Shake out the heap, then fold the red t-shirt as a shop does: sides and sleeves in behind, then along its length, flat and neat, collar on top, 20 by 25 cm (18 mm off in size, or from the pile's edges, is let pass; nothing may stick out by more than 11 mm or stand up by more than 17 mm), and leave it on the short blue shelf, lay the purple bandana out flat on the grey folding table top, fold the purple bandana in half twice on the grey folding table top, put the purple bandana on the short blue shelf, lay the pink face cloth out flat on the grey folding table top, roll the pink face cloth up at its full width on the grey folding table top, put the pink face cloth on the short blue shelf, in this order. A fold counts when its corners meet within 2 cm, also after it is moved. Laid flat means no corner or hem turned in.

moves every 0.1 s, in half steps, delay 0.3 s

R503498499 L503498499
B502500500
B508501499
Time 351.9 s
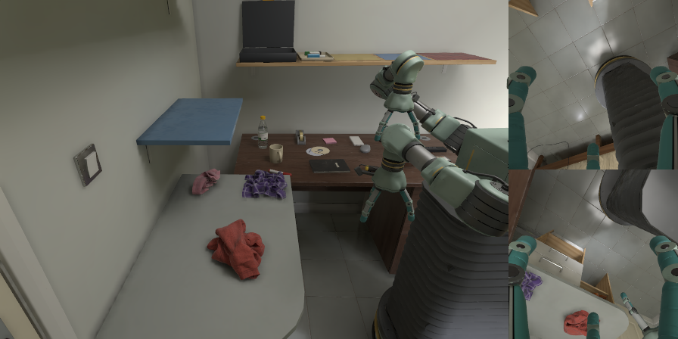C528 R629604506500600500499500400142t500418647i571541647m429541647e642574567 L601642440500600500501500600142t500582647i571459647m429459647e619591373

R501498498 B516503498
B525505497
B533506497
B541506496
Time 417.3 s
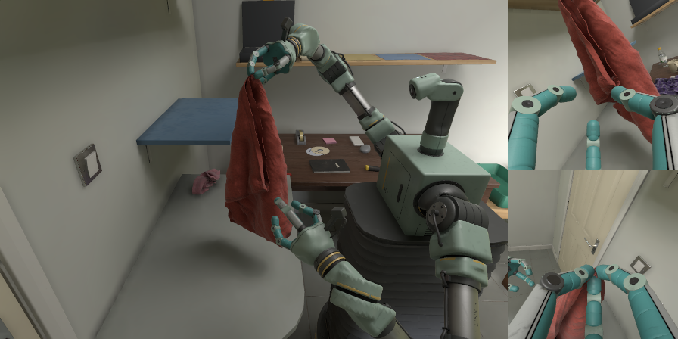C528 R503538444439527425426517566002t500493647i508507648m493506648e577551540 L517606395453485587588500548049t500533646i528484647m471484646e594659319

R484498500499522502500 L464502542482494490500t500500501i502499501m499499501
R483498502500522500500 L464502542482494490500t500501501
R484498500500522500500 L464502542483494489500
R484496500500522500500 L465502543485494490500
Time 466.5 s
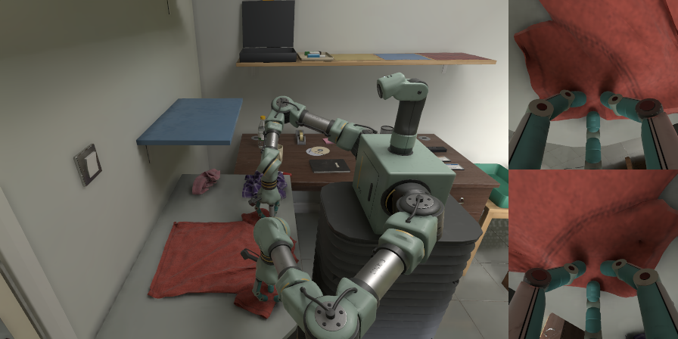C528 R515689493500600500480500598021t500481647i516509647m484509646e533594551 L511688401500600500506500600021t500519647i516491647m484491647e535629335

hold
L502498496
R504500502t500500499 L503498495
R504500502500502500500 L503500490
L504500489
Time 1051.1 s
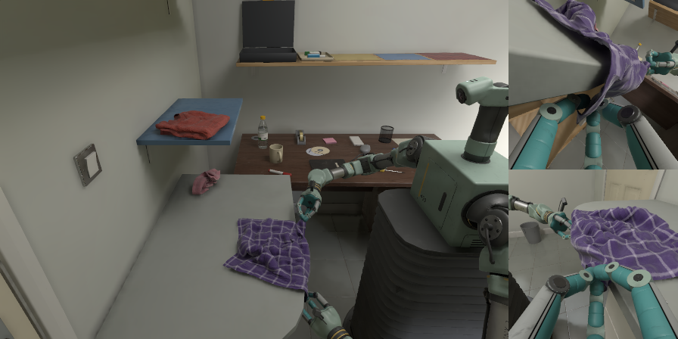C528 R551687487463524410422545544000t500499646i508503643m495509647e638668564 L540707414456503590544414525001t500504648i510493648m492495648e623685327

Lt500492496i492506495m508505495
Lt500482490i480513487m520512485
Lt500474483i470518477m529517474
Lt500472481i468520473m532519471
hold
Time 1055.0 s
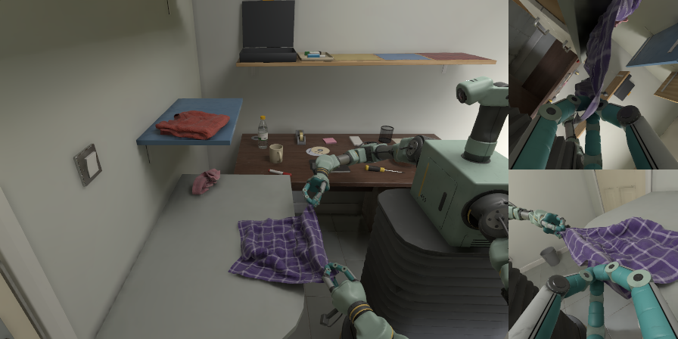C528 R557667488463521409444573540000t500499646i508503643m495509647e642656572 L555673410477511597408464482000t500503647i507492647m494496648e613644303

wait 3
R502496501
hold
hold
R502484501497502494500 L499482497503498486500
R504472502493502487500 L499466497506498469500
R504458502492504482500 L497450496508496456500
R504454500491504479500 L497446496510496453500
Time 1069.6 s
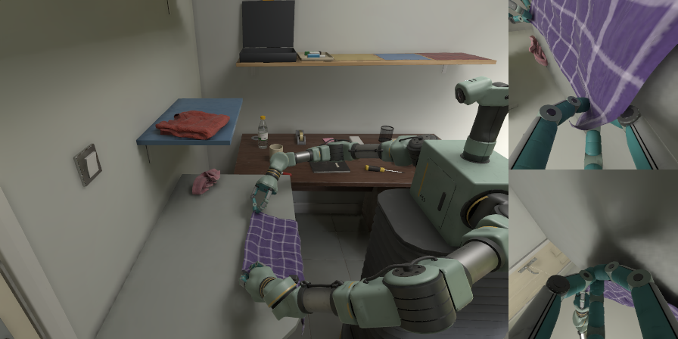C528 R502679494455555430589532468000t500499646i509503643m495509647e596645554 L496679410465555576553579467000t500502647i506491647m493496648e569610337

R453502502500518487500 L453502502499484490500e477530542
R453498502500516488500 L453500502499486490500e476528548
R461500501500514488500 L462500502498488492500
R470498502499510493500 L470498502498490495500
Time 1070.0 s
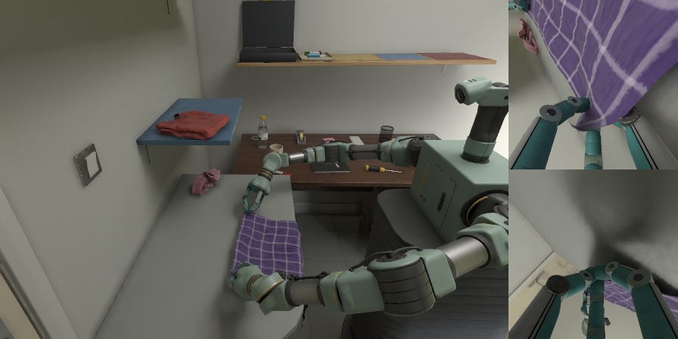C528 R492681495453558434588524458000t500499646i509503643m495509647e590644549 L486681411463559572561574471000t500502647i506491647m493496648e565611344

R484498500500508496500
R495496502 L494498499
R502496501500502500500
R504496500 L503496499500500500500
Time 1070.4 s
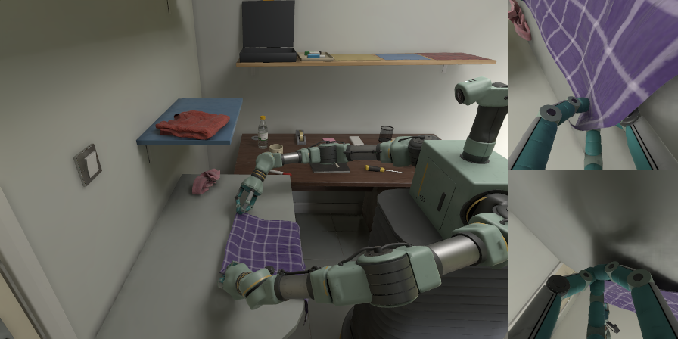C528 R485681495452561438585518451000t500499646i509503643m495509647e584641542 L479681412461561569567570475000t500502647i506491647m493496648e563613351

hold
hold
hold
hold
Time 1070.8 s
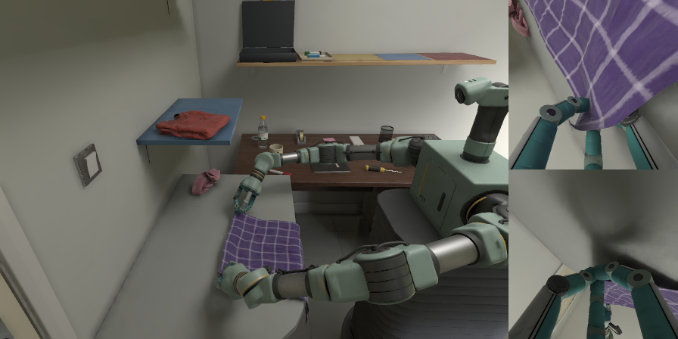C528 R484681496451562438585517450000t500499646i509503643m495509647e583641541 L478681411460562568567570476000t500502647i506491647m493496648e562614352

hold
hold
hold
hold
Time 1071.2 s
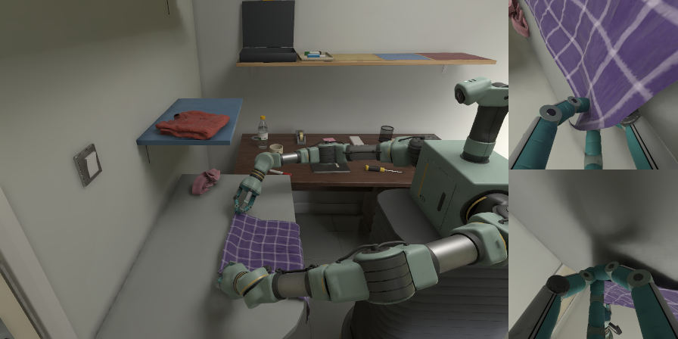C528 R484681496451561438585517450000t500499646i509503643m495509647e583641541 L478681411460562568567570476000t500502647i506491647m493496648e562614352

B504500500
B512500500
B524500500
L497504501 B534500500
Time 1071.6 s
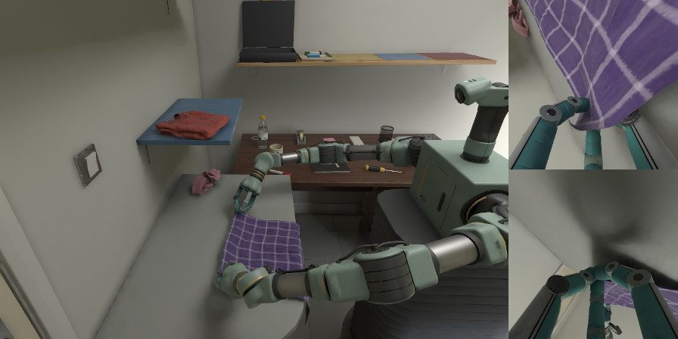C528 R484681496451561438585517450000t500499646i509503643m495509647e583641541 L478681411460562568567570476000t500502647i506491647m493496648e562614352

B542500500
B546500500
B548500500
B545500499
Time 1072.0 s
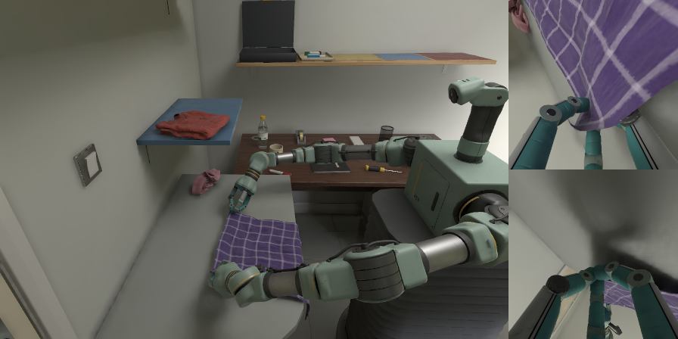C528 R479681496451561438585517449000t500499646i509503643m495509647e575641541 L472680412460561568567570476000t500502647i506491647m493496648e554614353

B539500499
R507494499500500500500 B530500500
B519500500
hold
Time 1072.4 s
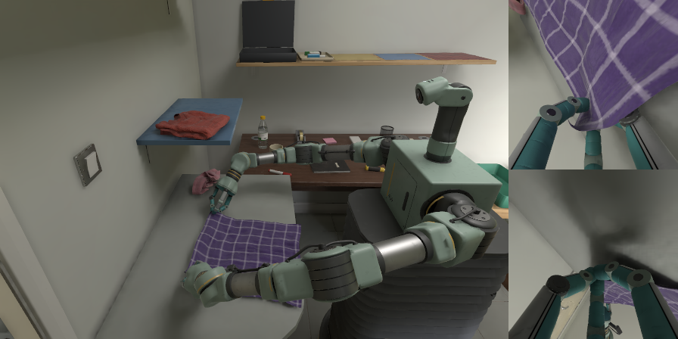C528 R457681497451562438585517450000t500499646i509503643m495509647e556641543 L450682413460562568568570476000t500502647i506491647m493496648e535614354

L507492499500500500500
L507492499
hold
hold
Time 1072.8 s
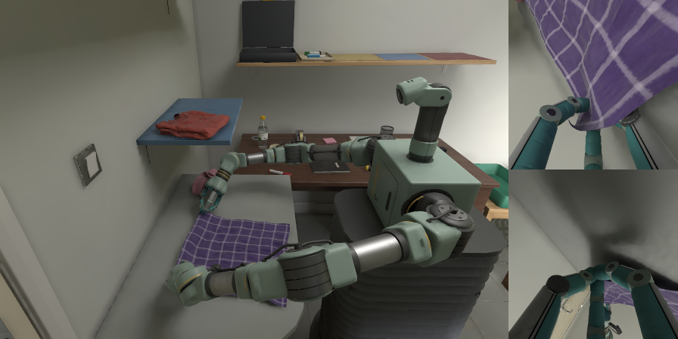C528 R448682498451562438585517450000t500499646i509503643m495509647e548641545 L441682414461562568568570476000t500502647i506491647m493496648e527613354

hold
hold
hold
L505494498
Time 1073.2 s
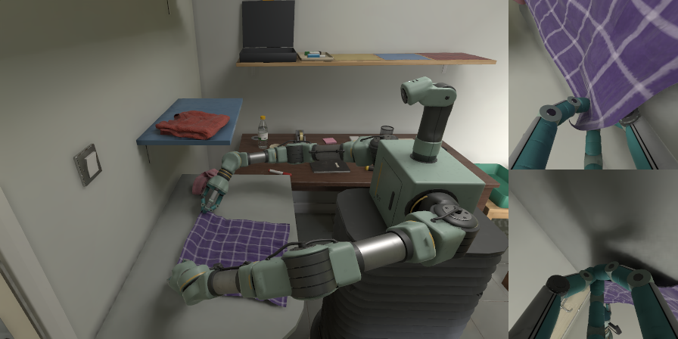C528 R449681498451561438585517449000t500499646i509503643m495509647e548641544 L443681414461562568567570476000t500502647i506491647m493496648e527614355

hold
hold
hold
hold
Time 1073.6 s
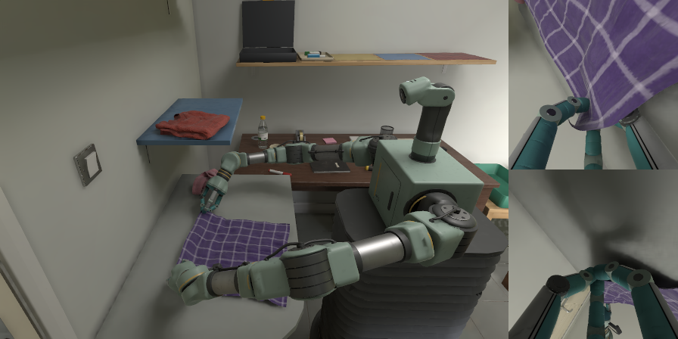C528 R449681498451562438585517449000t500499646i509503643m495509647e548641544 L442681414461562568568570476000t500502647i506491647m493496648e527614355

R503500499 L503500499
R503502499 L504502497
R502506501 L504506497
R502508501e495504488 L504506497e499524502
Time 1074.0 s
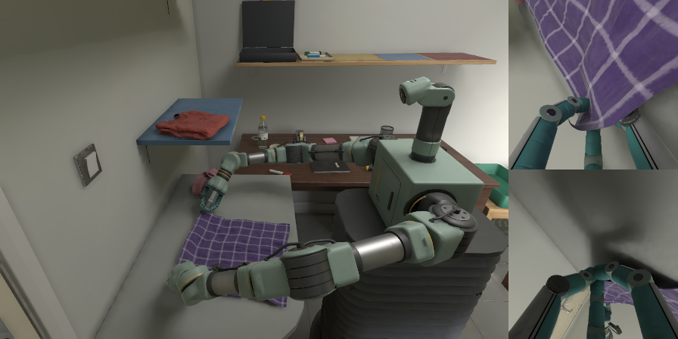C528 R449681498451562438585517449000t500499646i509503643m495509647e548641544 L442681414461562568568570476000t500502647i506491647m493496648e527614355

R502508501e493506487 L504506497
R502506501 L502506496
R502502501 L504504497
R504500502
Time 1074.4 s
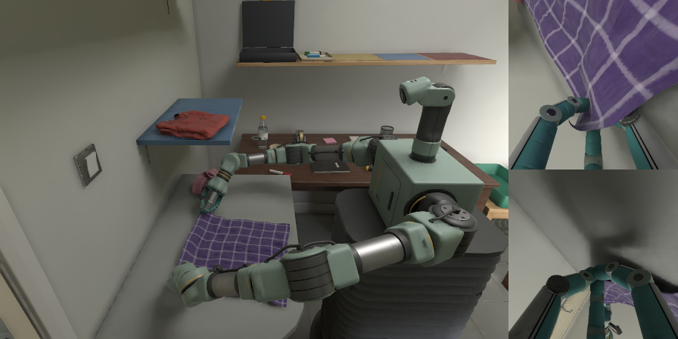C528 R448682498451562438585517449000t500499646i509503643m495509647e548641543 L442683414461562568568570476000t500502647i506491647m493496648e527615355

hold
hold
hold
Rt500524483i478490484m527480475 L502496496t500474482i473522475m532518472
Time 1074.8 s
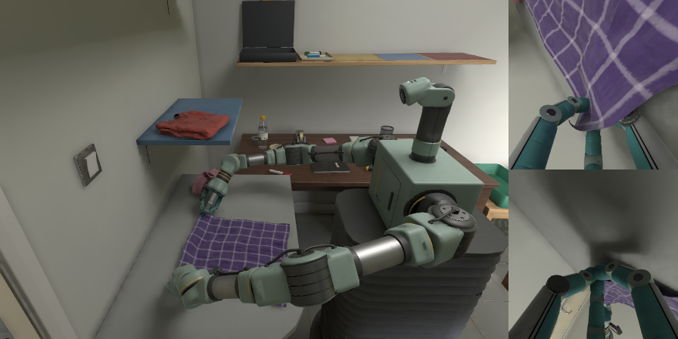C528 R448684498451562438585517450000t500499646i509503643m495509647e548642543 L442684414461562568568570476000t500502647i506491647m493496648e527617354

R504496502t500514489i484493490m519485483 Lt500484488i481517483m523513481
Rt500493499i498501499m502495495 Lt500506498i498507494m504502493
Rt500485500i508507503m488501499 Lt500513499i511499499m490494498
Rt500481501i510510504m486502501 Lt500516500i513497500m488491499
Rt500484501i510509504m486503502 Lt500515501i512495502
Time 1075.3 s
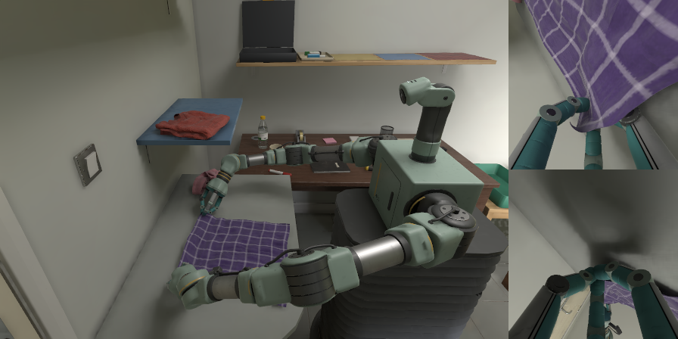C528 R448684499451562438585517450000t500498646i509502643m495509646e548642543 L442684414461562568568570476000t500504647i506491647m493497648e527617354

Rt500493500i505504501m494502501 Lt500507500i506497501m494496501
Rt500499500i501500501 Lt500502500i501499501m498499501
Ri500499500
Li499500500
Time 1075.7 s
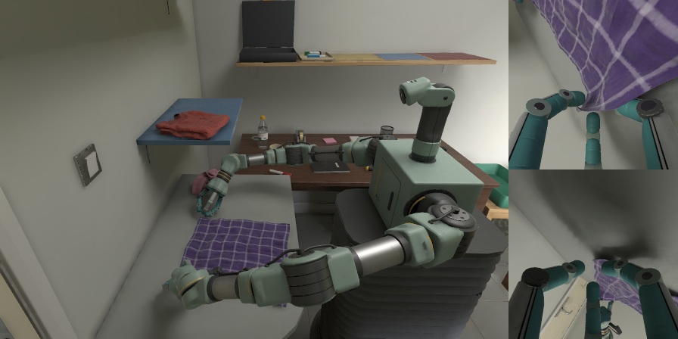C528 R448684499451562438585517449027t500478647i518511647m481510646e548642543 L442684413461562568568570476026t500521647i518490646m482489646e527617354

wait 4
R504496497
hold
hold
hold
R504496502 L503498495
R503496506 L502498488
R503494515 L501496478
R503494520 L499496472
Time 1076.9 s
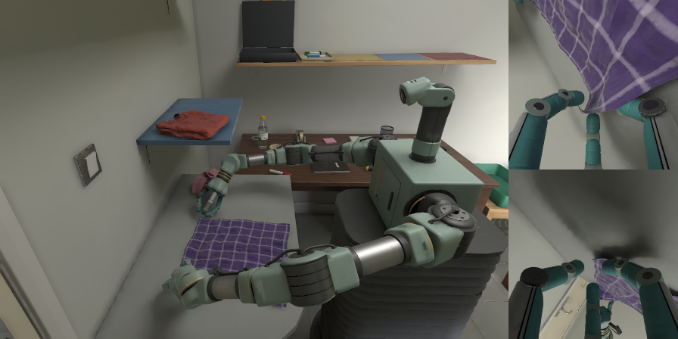C528 R448684499451562438585517449027t500478647i519510647m481510646e548642543 L442684414461562568568570476027t500522647i518489647m481489647e527617354

R502494522 L498494467
R503494520 L499496465
R503494520 L500496466
R505494521 L500496466
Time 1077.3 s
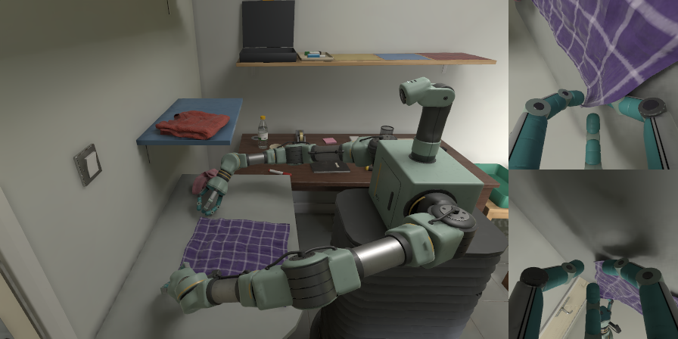C528 R448684501451562438585517449027t500478647i519510647m481510646e548642543 L442684410461562568568570476027t500522647i518489647m481489647e527617353

R507494520 L502494467
R509494521 L502492467
R509492521 L503492465
R510492519 L503492465
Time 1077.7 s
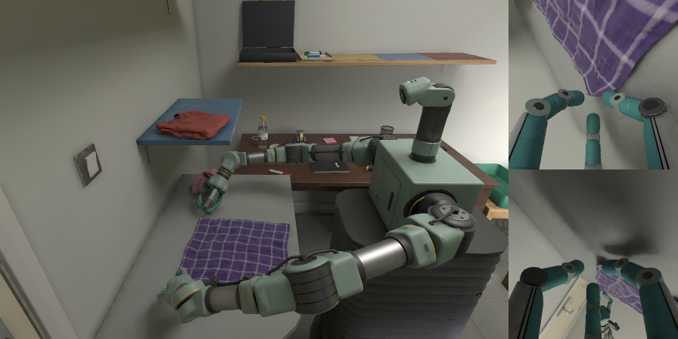C528 R448683505451562438585517449027t500478647i519510647m481510646e548641544 L441683404461562568568570476027t500522647i518489647m481489647e528618351

R512490520 L503492465
R513488518 L504488468
R517484519 L507484470
R518482517 L513482473
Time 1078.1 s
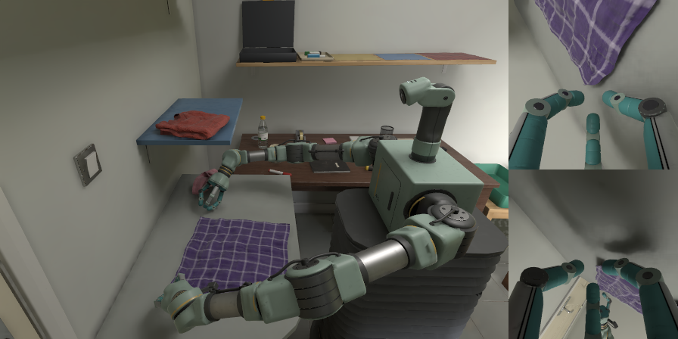C528 R449683508451562438585517449027t500478647i519510647m481510646e549641545 L441683399461562568568570476027t500522647i518489647m481489647e529619349

R521478516 L518480476
R523478512 L520478477
R524476511 L520474479
R525478509 L521476482e513492475
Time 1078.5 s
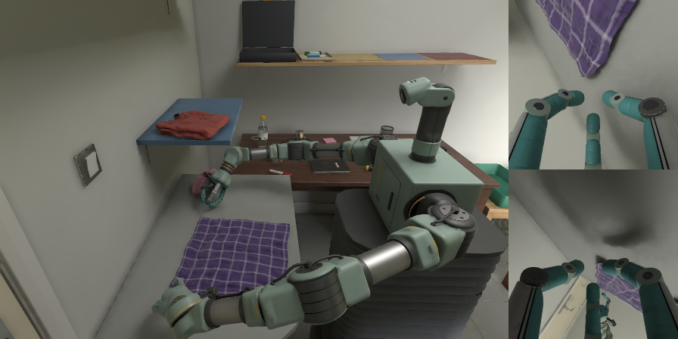C528 R451681511451562438585517449027t500478647i519510647m481511646e551640549 L441681394461562568568570476027t500522647i518489647m481489647e530618346

R522480505 L519478485e511494481
R517482502 L516482488
hold
hold
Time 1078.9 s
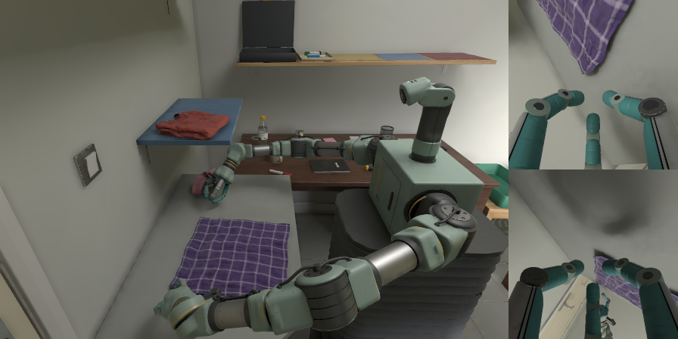C528 R455677514451562438585517449027t500478647i519510647m481510646e554639553 L444677390461562568568570476027t500522647i518489647m481489647e532614341

hold
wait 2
L501494507499500502500t500504500i504498500m497498500
R504496500 L497492514497500505500t500505500i505498500m496498500
L490492526493500508500i504498500
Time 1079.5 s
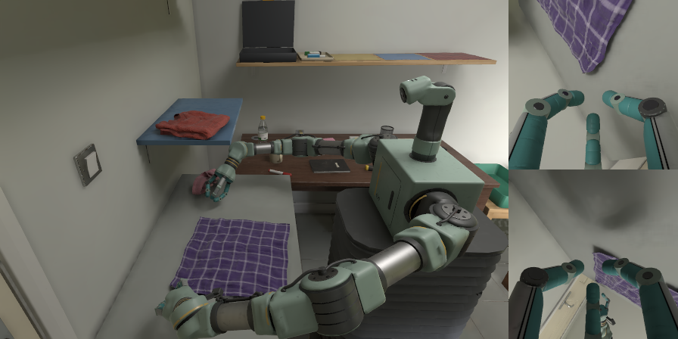C528 R456676514451562438585517449027t500478647i519510647m481510646e556638555 L445676389461562568568570476027t500522647i518489647m481489647e534613339

L486492534492502510500
L482492541492502511500
L482494541492502511500
L485494544491502513500
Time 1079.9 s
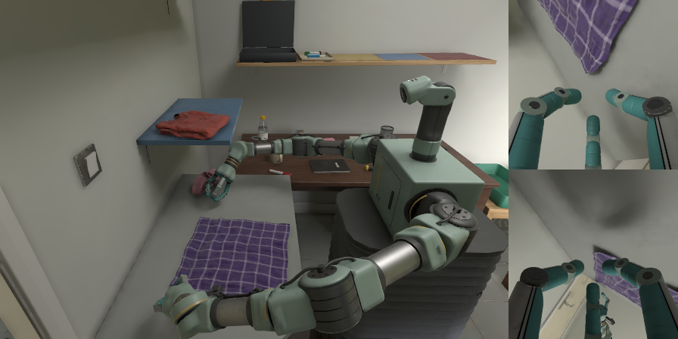C528 R456676514451562438585517449027t500478647i519510647m481511646e556638555 L444675391459562567566571474036t500526647i522487647m478487647e534613339

L488494543491500513500
L489494544491502513500
L490494543489500512500
L494496545489502512500
